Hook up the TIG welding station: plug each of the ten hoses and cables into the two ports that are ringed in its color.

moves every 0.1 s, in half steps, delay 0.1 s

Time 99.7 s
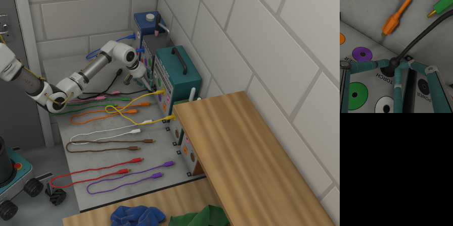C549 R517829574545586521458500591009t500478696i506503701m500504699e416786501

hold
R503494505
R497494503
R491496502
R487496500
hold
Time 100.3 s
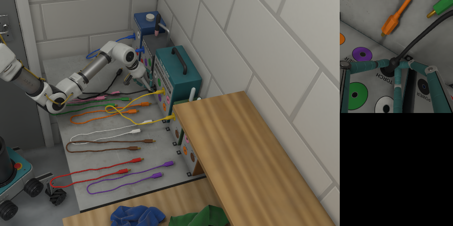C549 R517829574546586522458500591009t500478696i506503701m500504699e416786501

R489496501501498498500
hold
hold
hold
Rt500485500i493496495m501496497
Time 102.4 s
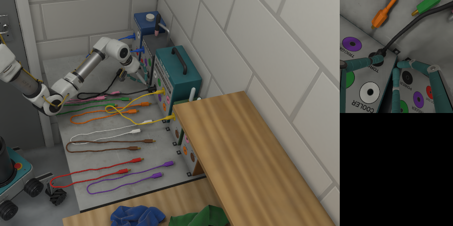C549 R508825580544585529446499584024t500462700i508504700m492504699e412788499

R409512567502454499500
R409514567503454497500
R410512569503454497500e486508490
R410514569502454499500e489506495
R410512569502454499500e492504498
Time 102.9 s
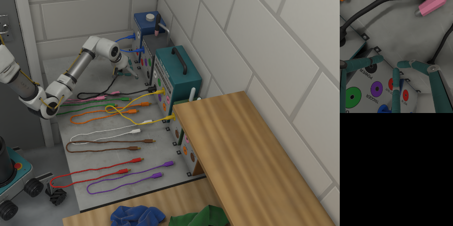C549 R488828595533584543421500561024t500462700i508504700m492504699e408791496

R413512566502456499500e496502499
R419512561502458499500e499500502
R433510551502464499500
R449506539502472499500
R468502524
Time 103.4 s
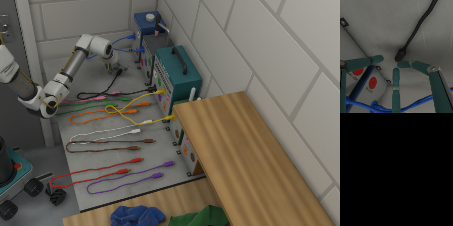C549 R474830607522583551408500540024t500462700i508504700m492504699e407791496

hold
hold
hold
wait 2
R496514499500498500500
R498530499500496500500
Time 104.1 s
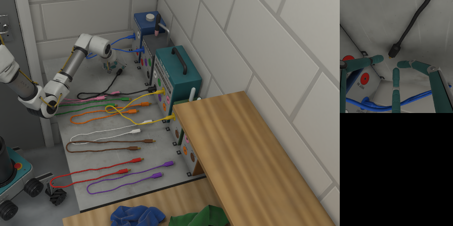C549 R471831609519583553406500535024t500462700i508504700m492504699e407791497

R496542499500494500500
R498542499
R498540499
R498536499
R498524499
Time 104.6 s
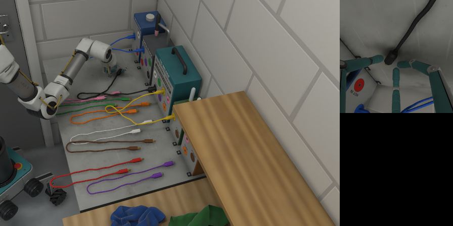C549 R471838609518583553405500532024t500462700i508504700m492504699e407791495

hold
hold
hold
hold
R501498498t500505500i495497500m504498500
R503498497498500499500
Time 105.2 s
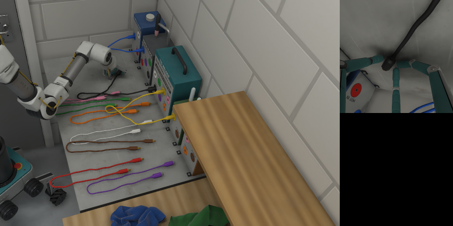C549 R471841609518583553405500532024t500462700i508504700m492504699e407791495

R506496495t500505500m504498500
R506496495498500501500t500505500i497499499m504499500
Rt500505500
Rt500505500
Rt500506499i490495496m510495496
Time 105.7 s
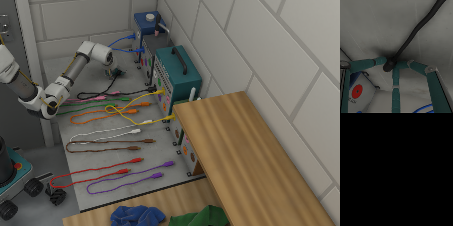C549 R472841608517583552405500532014t500470700i505502700m495502701e408791495

R499496498t500520494i473485486m527485486
R497488491t500534487i458477473m542476473
R493478483t500538485i454474467m546474467e495504490
R489468474i453474467m546474467
R486464469
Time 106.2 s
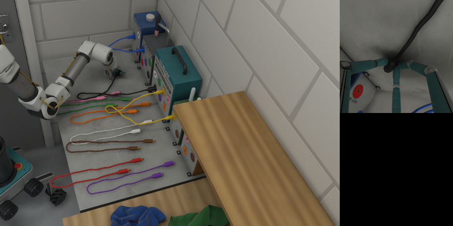C549 R472840607517584552405500532009t500475698i504502700m497502700e408791494

R489460476
R493462483
R496468493
hold
hold
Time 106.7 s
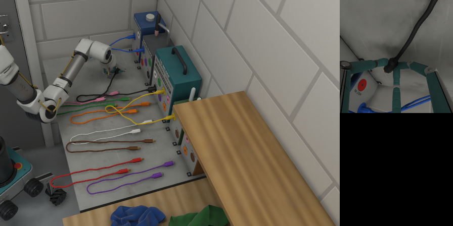C549 R470834603517584552405500532009t500476698i503502700m497502700e407792491

hold
hold
hold
R496490499500510500500
R496480499498520499500
R498472499498532499500
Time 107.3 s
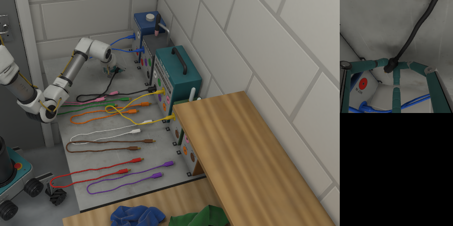C549 R471833603518584552406500533009t500476698i503502700m497502700e407792491

R504466499498540499500
R513466498500544500500
R523470494499546502500e474500546
R536478490498548501500
R548486487498548501500
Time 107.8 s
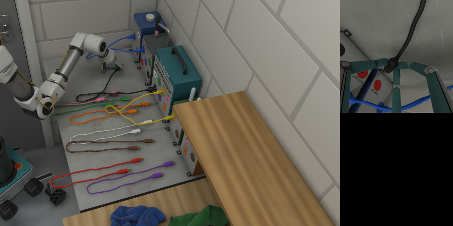C549 R473827602530584545417499556009t500476698i504502700m497502700e402793497

R557492484498548499500
R562494483498548499500
R564496482498548499500
R565496484498548499500
R563502484498546501500
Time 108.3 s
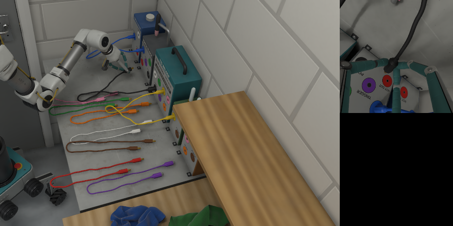C549 R485826599542585532439500579009t500476698i503502700m497502700e401791506

R560508487498540501500
R553516491498528499500
R543522494
R528516498
R515508498
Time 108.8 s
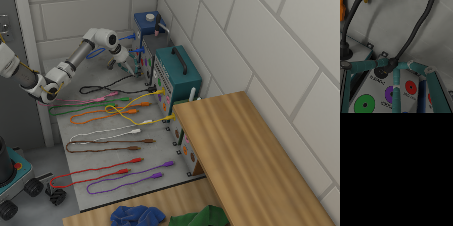C549 R498829596548585520460501592008t500476698i503502700m497502700e405787514

hold
hold
hold
R505498504499500502500
R515498507
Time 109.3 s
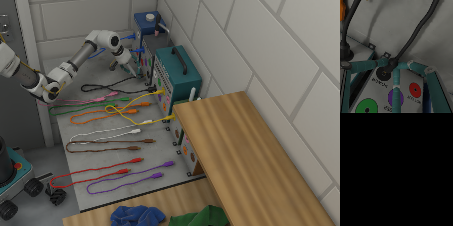C549 R500830595548585520461501592008t500476698i503502700m497502700e406786514

R519498508
R519498508499498502500
R515496507
R511496505
hold
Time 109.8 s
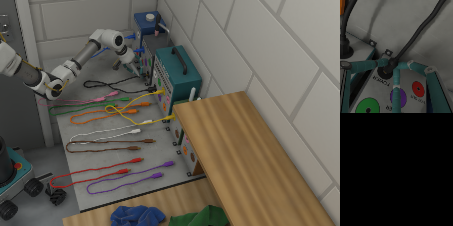C549 R504830597547586520460501592008t500476698i503502700m497502700e409784516

R502496501
hold
hold
R508496502t500544481i444468456m555468456
R513494506t500546479i442467452m557467452
R519494508501500498500m557466452
